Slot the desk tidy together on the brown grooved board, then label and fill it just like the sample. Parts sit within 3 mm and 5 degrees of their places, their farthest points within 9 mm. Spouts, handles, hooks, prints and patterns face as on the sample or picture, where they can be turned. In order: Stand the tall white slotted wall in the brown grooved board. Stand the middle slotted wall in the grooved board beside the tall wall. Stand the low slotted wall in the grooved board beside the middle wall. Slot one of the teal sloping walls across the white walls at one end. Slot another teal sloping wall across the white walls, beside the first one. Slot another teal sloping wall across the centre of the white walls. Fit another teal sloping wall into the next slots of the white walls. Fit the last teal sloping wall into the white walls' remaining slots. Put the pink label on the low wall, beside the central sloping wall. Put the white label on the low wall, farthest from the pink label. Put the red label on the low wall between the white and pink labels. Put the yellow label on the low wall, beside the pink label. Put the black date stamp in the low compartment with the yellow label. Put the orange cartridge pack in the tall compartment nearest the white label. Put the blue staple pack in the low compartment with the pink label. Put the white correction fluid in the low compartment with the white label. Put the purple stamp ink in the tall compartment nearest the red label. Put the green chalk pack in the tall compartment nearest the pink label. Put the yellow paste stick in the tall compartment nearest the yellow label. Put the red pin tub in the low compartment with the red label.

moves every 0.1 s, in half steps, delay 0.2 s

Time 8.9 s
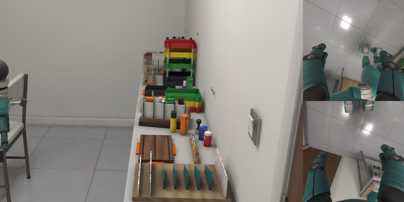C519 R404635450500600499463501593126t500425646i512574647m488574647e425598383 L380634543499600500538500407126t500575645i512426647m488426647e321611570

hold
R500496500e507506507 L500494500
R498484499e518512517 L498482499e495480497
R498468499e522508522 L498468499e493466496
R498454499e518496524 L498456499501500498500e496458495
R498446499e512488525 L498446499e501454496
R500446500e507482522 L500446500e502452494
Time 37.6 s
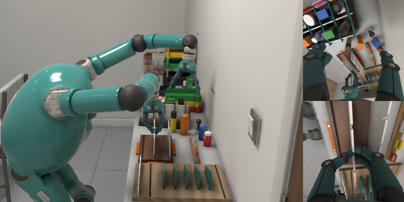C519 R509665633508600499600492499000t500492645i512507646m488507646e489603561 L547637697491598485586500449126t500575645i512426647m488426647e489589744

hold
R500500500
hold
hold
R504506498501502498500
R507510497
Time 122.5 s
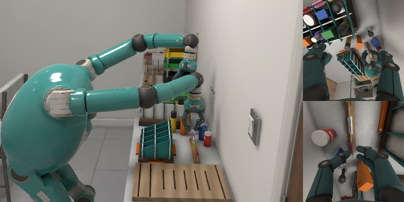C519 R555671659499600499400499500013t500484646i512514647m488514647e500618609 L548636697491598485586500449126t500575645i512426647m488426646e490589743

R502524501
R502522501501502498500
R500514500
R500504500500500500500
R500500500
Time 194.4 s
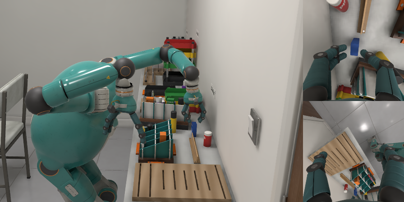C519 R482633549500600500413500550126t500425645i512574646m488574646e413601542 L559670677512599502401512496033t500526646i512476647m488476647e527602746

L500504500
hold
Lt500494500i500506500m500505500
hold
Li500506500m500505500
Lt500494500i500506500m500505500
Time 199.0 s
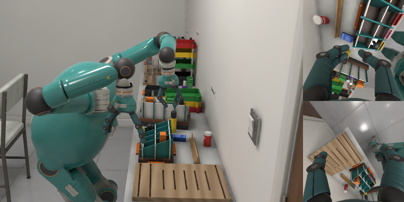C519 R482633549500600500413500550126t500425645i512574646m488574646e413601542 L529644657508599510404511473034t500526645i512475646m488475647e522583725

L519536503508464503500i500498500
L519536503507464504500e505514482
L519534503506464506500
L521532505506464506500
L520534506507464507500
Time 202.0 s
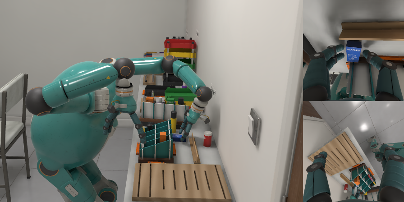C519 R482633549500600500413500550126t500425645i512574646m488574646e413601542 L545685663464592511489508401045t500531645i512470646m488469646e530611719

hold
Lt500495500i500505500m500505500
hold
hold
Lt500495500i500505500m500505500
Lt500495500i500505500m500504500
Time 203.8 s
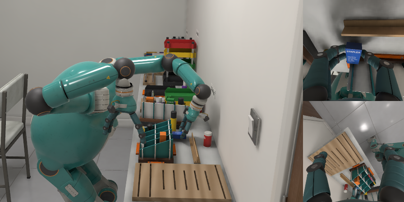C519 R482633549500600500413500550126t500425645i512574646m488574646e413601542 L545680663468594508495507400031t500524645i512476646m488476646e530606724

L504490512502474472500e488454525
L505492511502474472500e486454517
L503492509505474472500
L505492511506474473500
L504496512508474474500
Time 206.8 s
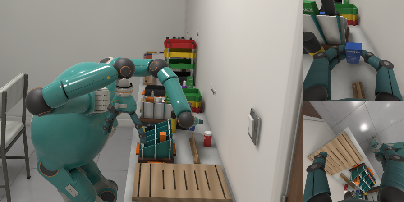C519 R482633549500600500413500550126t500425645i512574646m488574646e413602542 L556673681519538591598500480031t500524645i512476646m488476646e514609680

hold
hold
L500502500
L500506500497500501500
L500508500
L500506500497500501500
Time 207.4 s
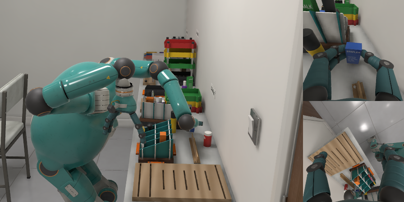C519 R482633549500600500413500550126t500425645i512574646m488574646e413602542 L556674681519538591598500480031t500524645i512476646m488476646e514609681

L500506500
L500506500
L500508500
L500508500
L500506500
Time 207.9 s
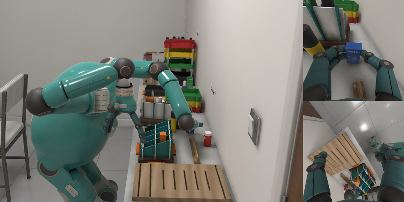C519 R482633549500600500413500550126t500425645i512574646m488574646e413602542 L556676681519539590598500480031t500524645i512476646m488476646e515610681

L500506500
L500506500
L500506500
L500500500
hold
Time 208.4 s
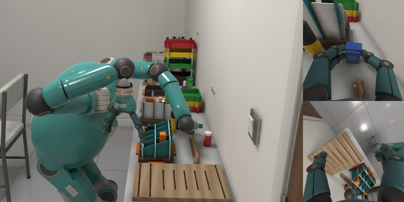C519 R482633549500600500413500550126t500425645i512574646m488574646e413602542 L556678681519539590598500480031t500524645i512476646m488476646e515611681

hold
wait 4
L502500501t500491498i500507499m500508498
Lt500497499i500502499m500503499
Lt500501500i500499500m500499500
Lt500502500i500498500m500498500
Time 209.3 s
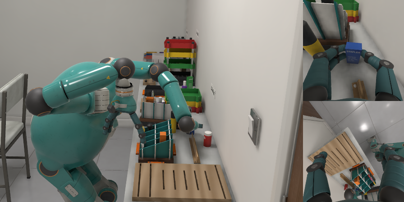C519 R482633549500600500413500550126t500425645i512574646m488574646e413602542 L556678681519539590598500480031t500524645i512476646m488476646e515611681

Lt500503500i500497500m500497500
Lt500504500i500496500m500496500
Lt500506500i500494500m500494500
Lt500505500
Lm500497500
Lt500502500
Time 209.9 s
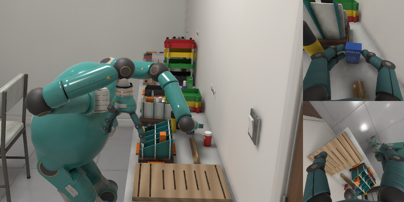C519 R482633549500600500413500550126t500425645i512574646m488574646e413602542 L556678681519539590598500480043t500530645i512470646m488470647e515611681

L501498498
L501486496
L498474492
L497462491
L498458489
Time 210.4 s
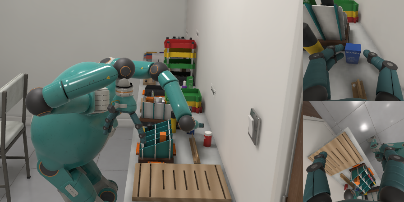C519 R482633549500600500413500550126t500425645i512574646m488574646e413602542 L556675680519539590598500480048t500533645i512468646m488468647e514609680

L499462490496494499500
L500470493490488501500
L501478498484482502500
L503484499482476502500t500496500i500504500m500504500
L502488501478472500500t500495500i500505500m500505500
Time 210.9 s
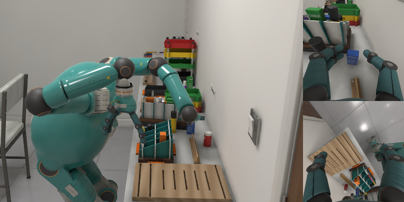C519 R482633549500600500413500550126t500425645i512574646m488574646e413602542 L556666678513543589599500485048t500533645i512468646m488468647e514605681

L502490501477472499500
L503490502477472499500t500495500i500505500m500505500
L502492504478472497500t500498500i500501500m500501500
L502492504477472494500t500494499i500504499m500504499
L502492504477472492500t500499500i500501500m500501500
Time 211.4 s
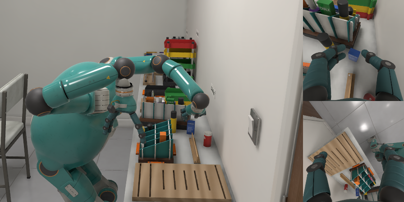C519 R482633549500600500413500550126t500425645i512574646m488574646e413602542 L556663678490563577599499514036t500527645i512474646m488474647e518602689

L502492504477472492500t500494499i500504499m500505499
L502492504478472493500t500499500i500500501m500501500
L502492504480472491500t500501501
L501492506479472488500t500503501i500499501m500499501
L499494504480472487500
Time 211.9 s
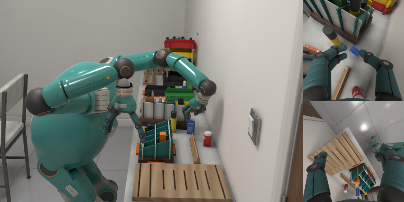C519 R482633549500600500413500550126t500425645i512574646m488574646e413602542 L556662678478577560593497537029t500523645i512476646m488477646e521598697

L499494504481470485500
L501494506483470486500
L501494506484472484500
L500496507485472483500e492462545
L498494506483470482500
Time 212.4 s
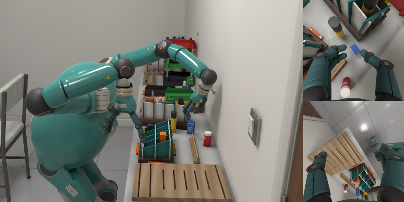C519 R482633549500600500413500550126t500425645i512574646m488574646e413602542 L556660680477590537577494564032t500525646i512475647m488476647e522588712

L500494507485470483500
L500496507486472481500
L500498507487472479500
L500498507490470479500e490482547
L500500507492470480500
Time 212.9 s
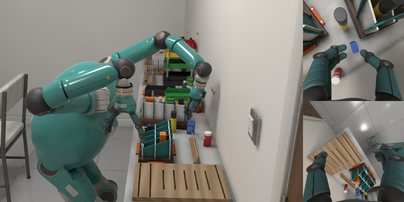C519 R482633549500600500413500550126t500425645i512574646m488574646e413602542 L556660681485597520557492582032t500525646i512475647m488476647e520580722

L500500507493472478500e490486539
L499502504495474479500e493492536
L498510503494478484500
L499520502497486491500
L502522501
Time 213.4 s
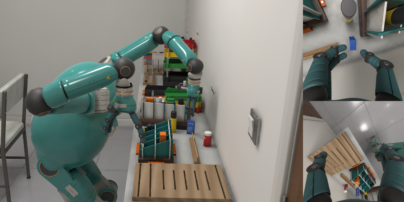C519 R482633549500600500413500550126t500425645i512574646m488574646e413602542 L556661682501599511530489595032t500525646i512475647m488476647e517576734

L502518501
L499506502500500500500
hold
L500500500
hold
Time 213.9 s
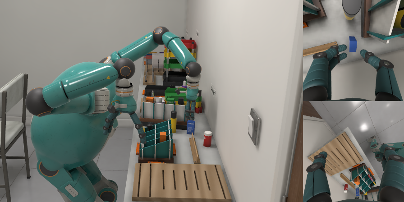C519 R482633549500600500413500550126t500425645i512574646m488574646e413602542 L556664683503599511528489596032t500525646i512475647m488476647e517576734

L500510500
L499520502
L499528502
L499528502
L500526500
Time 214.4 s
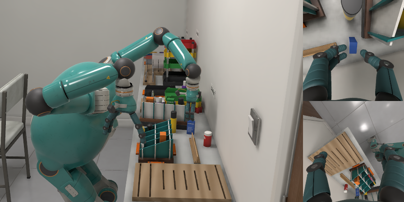C519 R482633549500600500413500550126t500425645i512574646m488574646e413602542 L556667683503599511528489596032t500525646i512475647m488476647e518577734

L500522500
hold
L500504500
Lt500495500i500505500m500505500
Lm500506500
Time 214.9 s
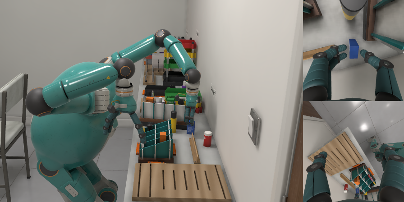C519 R482633549500600500413500550126t500425645i512574646m488574646e413602542 L556672683503599511528489595032t500525646i512475647m488476647e520580733

Lt500495500i500505500
Lt500495500i500506500m500506500
Lt500495500i500505500m500506500
Lt500495500i500505500m500506500
Lt500498499i500501499m500502499
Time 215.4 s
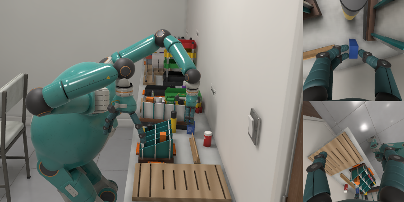C519 R482633549500600500413500550126t500425645i512574646m488574646e413602542 L556672683503599511528489595020t500520646i512482647m488482647e520580733

Lt500494498i500504499m500504498
Lt500490496i500506497m500507497
Lt500489496i500508497m500508497
L500498500
L500492500m500509497
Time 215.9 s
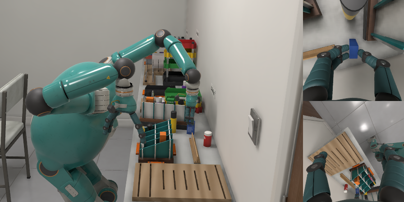C519 R482633549500600500413500550126t500425645i512574646m488574646e413602542 L556672683503599511528489595018t500518646i512483647m488483647e520580733

L500486500
L500484500
L500484500
hold
hold
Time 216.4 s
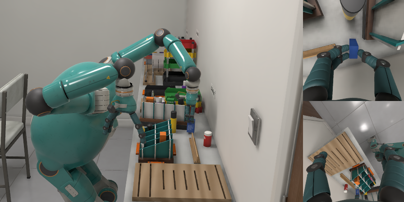C519 R482633549500600500413500550126t500425645i512574646m488574646e413602542 L556670683503599511528489595017t500518646i512483647m488483647e519579734

L500500500
hold
L500498500
L498488499500502500500
L495478497500506500500
L485468490500514500500
L478460483500520500500
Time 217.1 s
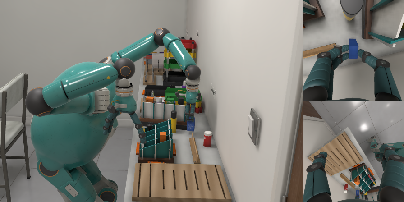C519 R482633549500600500413500550126t500425645i512574646m488574646e413602542 L556666683503599510530489595017t500518646i512483647m488483647e518577734

L470450477500528500500
L465444474500534500500e487480506
L461442472500536500500e491488511
L461444472500536500500e491488506
L458452469500536500500e496496502
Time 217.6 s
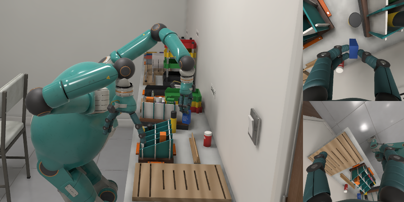C519 R482633549500600500413500550126t500425645i512574646m488574646e413602542 L549654677505599509551489585017t500518646i512483646m488483647e515573735

L456456465500536500500e499498497
L452470463502534501500e501500491
L447478460500534500500e506506487
L444490458500536500500e506508480
L442494457499536502500
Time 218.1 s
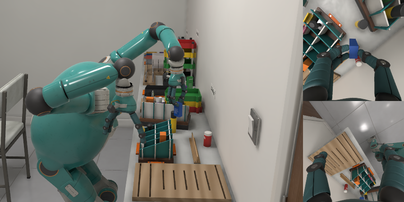C519 R482633549500600500413500550126t500425645i512574646m488574646e413602542 L536643668508599507576489564017t500518646i512483646m488483647e514571735

L439498454499536502500
L437500453500536500500
L439502454500536500500
L441502455500534500500
L444506458502534501500
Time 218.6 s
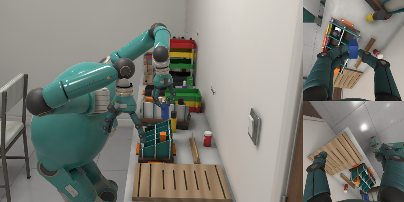C519 R482633549500600500413500550126t500425645i512574646m488574646e413602542 L518642654510599504595489531017t500518646i512483646m488483647e514571726

L446514459501534503500e512522460
L455526467499530502500e520532467
L468536476499526502500
L483534486500516500500
L493528496
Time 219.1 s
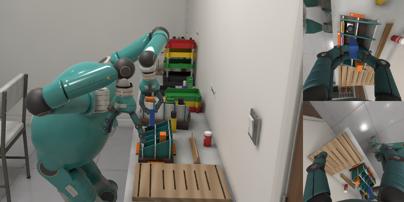C519 R482633549500600500413500550126t500425645i512574646m488574646e413602542 L506646645510599501599490504017t500518646i512483646m488483647e515574717

L498516499
hold
hold
hold
L499504502498500503500
L501512503497502505500
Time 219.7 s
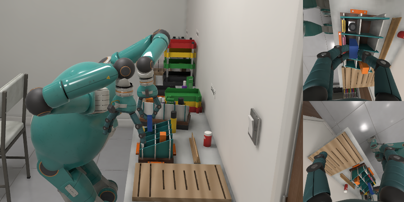C519 R482633549500600500413500550126t500425645i512574646m488574646e413602542 L505651644510599501599490499017t500518646i512483646m488483647e517577714

L502528501497502505500
L502544501
L500552500
L500550500
L500540500
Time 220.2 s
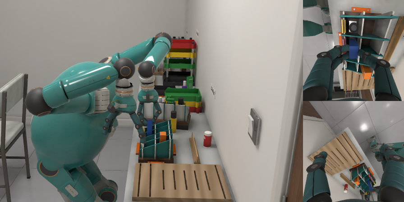C519 R482633549500600500413500550126t500425645i512574646m488574646e413602542 L505660644507600499600493499017t500518646i512483646m488483647e520582714

L500530500
L500520500
L500514500
hold
hold
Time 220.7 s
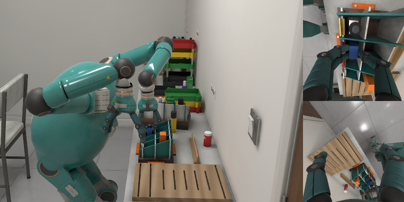C519 R482633549500600500413500550126t500425645i512574646m488574646e413602542 L505668644508600499600492499017t500518646i512483646m488483647e521586712

hold
Lt500491497i500506498m500507497
L500500500t500494498i500504499m500505498
Lt500498500i500501500m500502500
Lt500501500i500499500m500499500
Lt500502500i500498500m500498500
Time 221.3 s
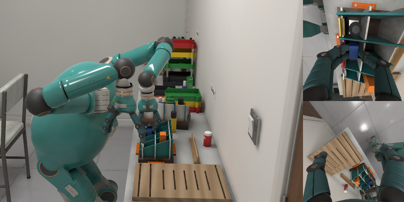C519 R482633549500600500413500550126t500425645i512574646m488574646e413602542 L505668644508600499600492499018t500518646i512483647m488483647e521586712

Lt500503500i500497500m500497500
Lt500504500i500496500m500496500
Lt500504500
Lt500504500
Lt500504500
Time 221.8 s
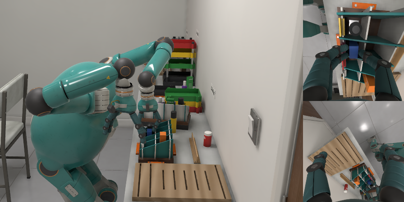C519 R482633549500600500413500550126t500425645i512574646m488574646e413602542 L505668644507600499600493499025t500521646i512479647m488479647e521586712

Lt500504500
L500498500t500504500
L500488500
L502476501
L503462507500498500500t500500501m500499500
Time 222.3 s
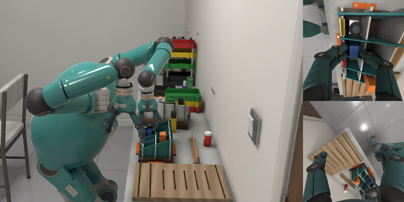C519 R482633549500600500413500550126t500425645i512574646m488574646e413602542 L505668644507600499600493499029t500524645i512478647m488478647e521586712

L506452516t500497500i500504499m500504499
L510440538502494501500t500495500
L516434559502492501500t500494500i500504500
L520436574501490503500t500497499i500502499e485468586
L524444586501490503500t500498500i500501500
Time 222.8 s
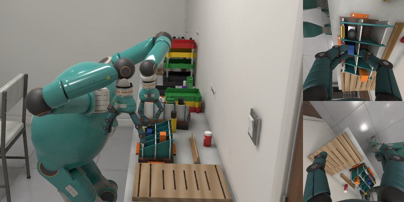C519 R482633549500600500413500550126t500425645i512574646m488574646e413602542 L507653652507600499600493503024t500522645i512481646m488481646e519579723

L526460594502490501500t500499500
L528478598502488501500
L529490601502488501500
L527496603501490503500
L527500603501490503500e463518602
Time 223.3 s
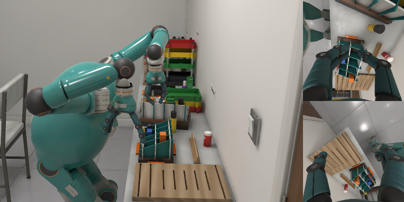C519 R482633549500600500413500550126t500425645i512574646m488574646e413602542 L514643677506600500599495513021t500519645i512482646m488482646e514578752

L530500602502490501500
L530498602502490501500
L529500604502490501500
L529500604502490501500
L530498602502490501500
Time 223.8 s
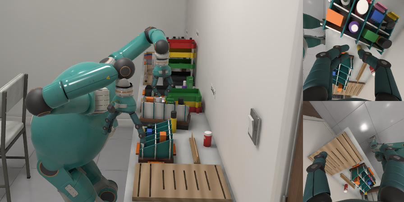C519 R482633549500600500413500550126t500425645i512574646m488574646e413602542 L522643706504600500597497522021t500519645i512482646m488482646e502585778

L530498602500490500500e437522561
L529500601500490500500
L527498603502490501500
L529500604502488501500
L530500602502488501500
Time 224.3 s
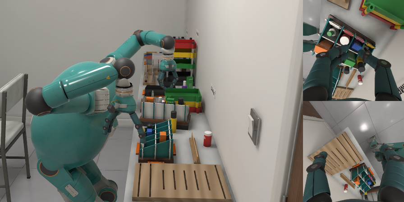C519 R482633549500600500413500550126t500425645i512574646m488574646e413602542 L530643734502600500595498531021t500519645i512482646m488482646e486592795

L530498602502490501500
L530498602500490500500
L529500604500490500500
L529500604502490501500
L529498604502490501500
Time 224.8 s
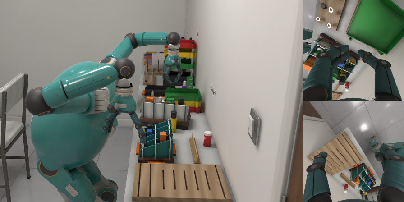C519 R482633549500600500413500550126t500425645i512574646m488574646e413602542 L537643760501600500592499540021t500519645i512482646m488482646e476596801

L529500601502490501500
L529502601502490501500
L529512601500490500500
L528526598500488500500
L526544590501488503500
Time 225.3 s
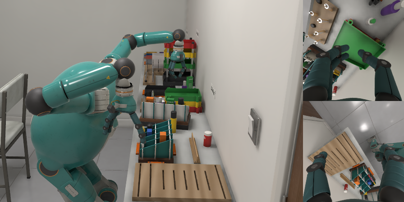C519 R482633549500600500413500550126t500425645i512574646m488574646e413602542 L545644791499600499587501549021t500519645i512482646m488482646e473599803

L524558576502490501500e518504495
L518562560500492500500
L513554542
L507546522501498498500
L503534507
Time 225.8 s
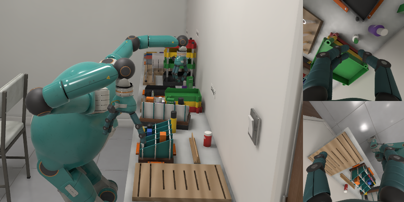C519 R482633549500600500413500550126t500425645i512574646m488574646e413602542 L551658810498600498583503556020t500519645i512482646m488482646e478601802

L500516500
L498504499
hold
hold
L502510501499500502500
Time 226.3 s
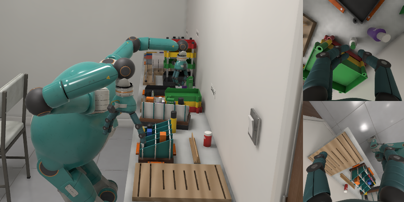C519 R482633549500600500413500550126t500425645i512574646m488574646e413602542 L551663811499600499582502557020t500519645i512482646m488482646e478602802

L502522501
L500530500
L500530500499500502500
L500528500
L500524500
